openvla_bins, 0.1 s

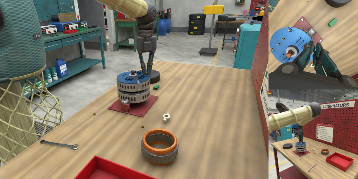R 54 -87 829, 4 91 42, 100 -8 6, 9. Camera 424, -4 -90 -42

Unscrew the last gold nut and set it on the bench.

128 128 128 128 128 128 15
